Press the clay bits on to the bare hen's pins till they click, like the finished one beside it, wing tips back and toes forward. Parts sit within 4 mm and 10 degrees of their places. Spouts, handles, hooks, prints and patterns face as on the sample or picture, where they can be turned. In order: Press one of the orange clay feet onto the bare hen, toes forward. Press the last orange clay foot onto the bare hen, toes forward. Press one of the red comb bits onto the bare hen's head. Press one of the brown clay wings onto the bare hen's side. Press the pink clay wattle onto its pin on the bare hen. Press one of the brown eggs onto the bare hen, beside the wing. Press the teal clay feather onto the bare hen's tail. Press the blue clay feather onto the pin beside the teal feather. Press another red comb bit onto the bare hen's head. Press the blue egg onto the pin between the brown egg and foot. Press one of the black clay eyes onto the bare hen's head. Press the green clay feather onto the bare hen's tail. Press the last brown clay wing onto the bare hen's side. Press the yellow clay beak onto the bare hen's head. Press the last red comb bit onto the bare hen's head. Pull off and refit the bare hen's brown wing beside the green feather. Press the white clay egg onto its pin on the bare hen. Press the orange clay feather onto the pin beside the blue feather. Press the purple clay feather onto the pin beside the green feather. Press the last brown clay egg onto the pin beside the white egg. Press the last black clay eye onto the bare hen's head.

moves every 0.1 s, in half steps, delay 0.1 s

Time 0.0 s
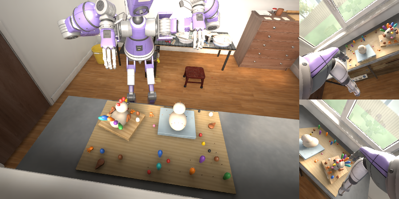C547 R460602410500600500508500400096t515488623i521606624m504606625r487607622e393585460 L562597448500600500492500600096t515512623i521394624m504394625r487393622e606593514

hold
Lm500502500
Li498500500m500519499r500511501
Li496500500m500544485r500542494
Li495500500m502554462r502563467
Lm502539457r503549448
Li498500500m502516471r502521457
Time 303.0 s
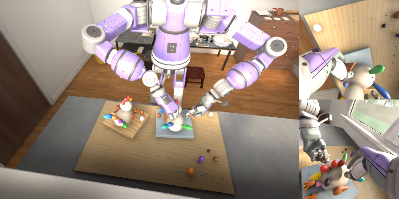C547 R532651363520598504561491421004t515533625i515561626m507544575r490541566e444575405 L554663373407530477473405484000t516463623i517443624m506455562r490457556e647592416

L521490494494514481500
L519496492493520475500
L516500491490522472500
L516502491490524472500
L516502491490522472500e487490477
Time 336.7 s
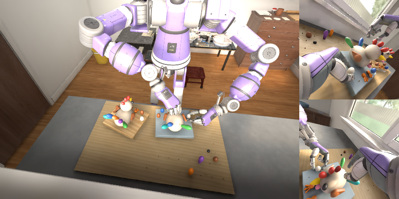C547 R532643363520598504561491421010t515529625i515564625m507544574r490541566e443567405 L559672378418544536537493593015t515474625i515433626m506455563r489456555e645600419

L500476500m500502507r501501505
L500474500m500500505r501501505
L500476500m500499504r500501505
L500484500m500499503r500501504
hold
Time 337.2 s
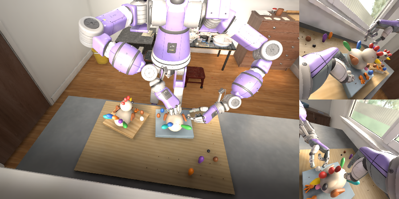C547 R532643363520598504561491421010t515529625i515564625m507544574r490541566e443567405 L559667378418544536537493593016t515476624i515431626m507457572r490459563e647596420

Lm500500502r500501501
hold
Lt500497500i500504500
L498496501495502489500t500491500i500509500
L498492501489502476500t500498499i500503499
L498490501485502469500t501492498i501508498m500500498r500500499
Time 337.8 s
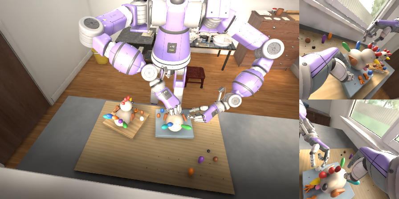C547 R532643363520598504561491421010t515529625i515564625m507544574r490541566e443567405 L559666378421549536538494592008t515471625i515437626m507457575r490460566e648595420

L496492501485500469500t500496500i500505500m499500500r500500501
L496492501485500469500t500498501i500502501r500500501
L496492501485502469500t500499501i500501501m500500501
L496492501485502469500i500503499
L494494502485502469500t501491498i502510497m500500498r500500498
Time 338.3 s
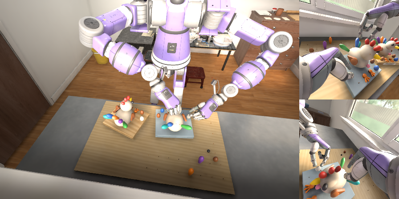C547 R532643363520598504561491421010t515529625i515564625m507544574r490541566e443567405 L559664378438573528537496593002t515467624i516442626m506457574r490460566e650585417

L494498502485502469500t500498499i500502499m500499500r500500499
L494498502485502469500t500494498i501505499m500500499r500500499
L495500504487502469500t499502501i499495502m500500501r500500501e483482472
L495500504487500469500
L495502504485500469500e483504478
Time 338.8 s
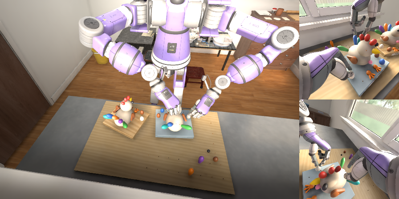C547 R532643363520598504561491421010t515529625i515564625m507544574r490541566e443567405 L559664378460590517537498593000t515462624i516445625m506457574r490460566e646577409

L494502502485502471500e484510482
L497502503492502481500i500499500
hold
L500502500499500498500
L500500500
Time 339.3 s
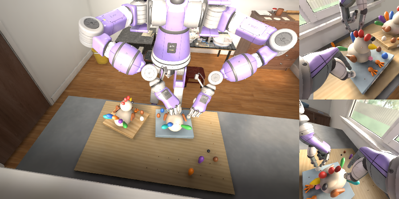C547 R532643363520598504561491421010t515529625i515564625m507544574r490541566e443567405 L559665378476597510537500593000t515464624i516443626m506457574r490460566e643578405

hold
Lt500497500i500503500
L500502500t500495500i500505500
Lt500495500i500506500e504508505
L500504500t500495500i501505500
L500506500t501493498i502508497m500500499r500500499
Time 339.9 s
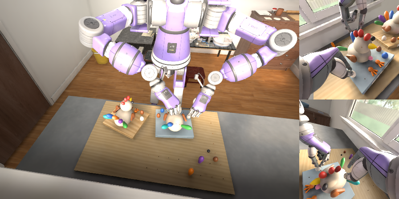C547 R532643363520598504561491421010t515529625i515564625m507544574r490541566e443567405 L559665378476597510538500593000t515460625i516446626m506457574r490460566e643579405

L499512498t502483494i503518493m500500497r500500497
L498518501t501492498i501507498
L500520500t500497499i498499500m500500497r500500497
L500524500m500500499r500499500
L502526499t504471487i504526487m500500499r500499499
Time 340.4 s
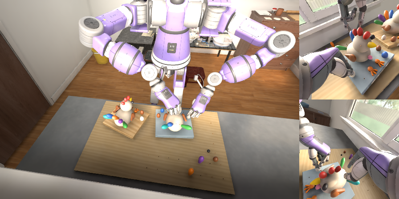C547 R532642363520598504561491421010t515529625i515564625m507544574r490541566e443567405 L558667378476597510538500593000t514460625i518449625m506456571r490460562e642581405

L502528499t504471489m500500497r500499497
Lt503477492i504521491
Lt503483495i503515494m500500497
R499502496 L499502496500500500500t502489497i501509497m500500499
Lm500500501r500500501
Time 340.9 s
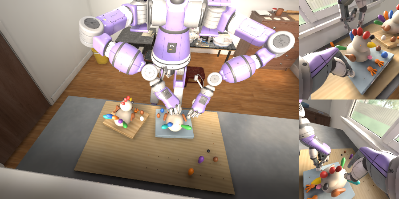C547 R532643363520598504561491421010t515529625i515564625m507544574r490541566e443567405 L558667378475596509538501593000t513459625i517450625m506456568r490459560e642581405

Lt502497499i500499500m500500504r500501503
Lm500500505r500501504
Lm500500504r500501504
L500504500m500500503r500500503
L502502499
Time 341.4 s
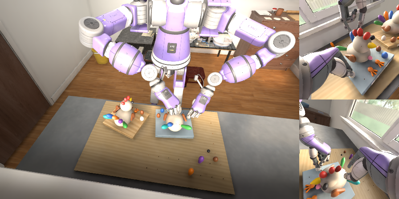C547 R532643363520598504561491421010t515529625i515564625m507544574r490541566e443568405 L558666378475596509538501592000t513461625i517450625m506457572r490460564e643581405

L502500499
R498490501i500501501 Lt501498499i499497501
R490474503 L500498500t501508500i498487502
R477454507i500501500 L502488499t501518500i498477501r500500501
R457436517 L503472497t501521499i499477499
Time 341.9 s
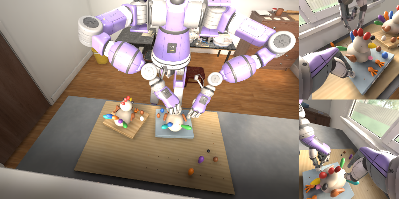C547 R531640363520598504561491421010t515529625i515565626m507544574r490541566e442566405 L558666378475596509538501592000t514462625i516446626m506457574r490460565e643580406

R443422525e454426549 L503452482e511476509
R436420529 L501436460499498498500
R432420530 L497436434498494494500
R432428530e448460578 L489448412499490490500i500499500
R441442528e451482573 L484464396499488488500
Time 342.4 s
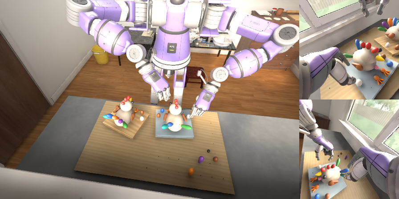C547 R517622369520598504561491421010t515529625i515565625m507544574r490541566e430550419 L559654370477597508536501593028t515483624i515424625m506457574r490460566e644573406

R456464519e465500552 L483478392499486488500
R474484512e483502528 L483490392497486488500
R489494505 L480494389497486488500
L479498387496488487500
L480504391497488488500e421494452
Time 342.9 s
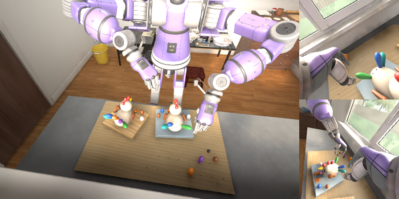C547 R507612374520598504561491421010t515529625i515565625m507544574r490541566e422548431 L555648343486599505525499597028t515483624i515423625m506457574r490460566e629566391

L480508391497488488500e416500456
L480514391495486489500e411510460
L480526397494486487500
L482540405496488487500
L487548429497492490500
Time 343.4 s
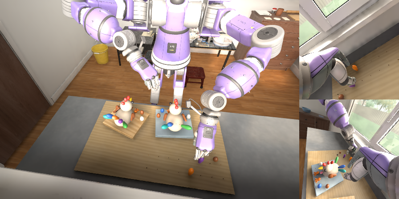C547 R507613374519598504561491421010t515529625i515565625m507544574r490541566e423548431 L550651315496600501514499599028t515483624i515423625m506457574r490460566e608567381

L494550460
R500500500 L500538485498498499500
L503520497
hold
hold
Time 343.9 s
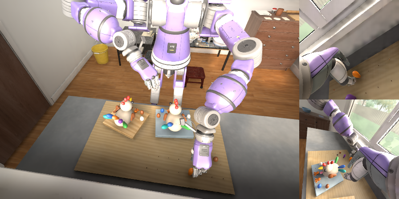C547 R507613374519598504561491421010t515529625i515565625m507544574r490541566e422548431 L548660305500600500510500600028t515483624i515423625m506457574r490460566e596576378

L501502502
hold
hold
L500520500t500495500i500505500
L499538498
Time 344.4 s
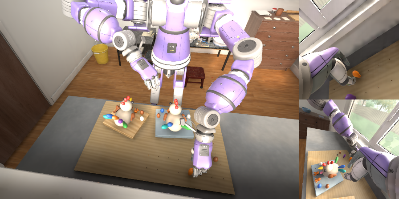C547 R507613373520598504561491421010t515529625i515565625m507544574r490541566e422548431 L548660305500600500510500600028t515483624i515423625m506457574r490460566e595577378

L500548500t500495500i500504500e480528502
L499540498t500496500i500504500
L500528500t500497500i500504500
L500516500t500497500i500504500
L500506500t500496500i500504500
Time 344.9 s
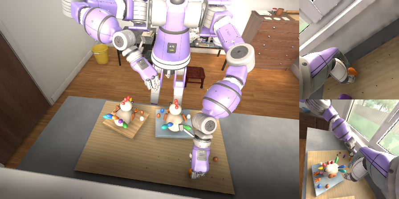C547 R507613373520598504561491421010t515529625i515565625m507544574r490541566e422548431 L548670305500600500510500599018t515477624i515430625m506457574r490460566e592583379

Li500504500
Lt500496500i500505500
Lt500496500i500505500
Lt500496500i500505500
Lt500496500i500503500
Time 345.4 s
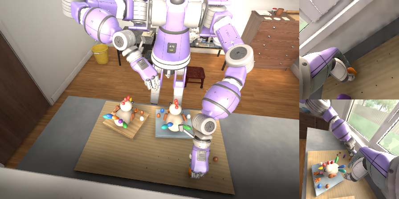C547 R507613373520598504561491421010t515529625i515565625m507544574r490541566e422548431 L548670305500600500510500599010t515471624i516436626m506457574r490460566e592583379

Lt500496499i501506498r500500499
Lt501489496i502513495m500500497r500500497
L500498500t501481494i503519493
L500492500t502480493m500500497r500500497
L499482502m500500497r500500497
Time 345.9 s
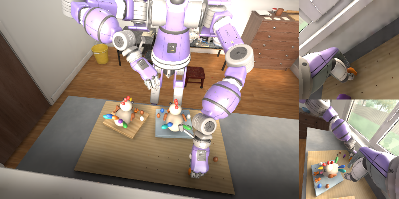C547 R507613373520598504561491421010t515529625i515565625m507544574r490541566e422548431 L548670305500600500510500599007t515470624i516439625m506456571r490460564e592583379

L497472509502500499500m500500497
L494464521508500500500t502482494i503519493m500500497r500500497
L487454541518498499500
L479448564531496499500m500500497r500499497
L474448581537496498500e510450497
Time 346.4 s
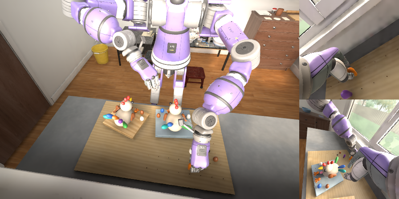C547 R507613373520598504561491421010t515529625i515565625m507544574r490541566e422548431 L546661311501600508509492599006t515469624i516439625m506456567r490459559e596575378

L472452588541496496500m500500497r500499498e501454498
L472456590541496496500e498464499
L471460592543496498500e498474499
R500500500 L474466589541496498500m500499499r500499499e496480499
L474474589539498497500
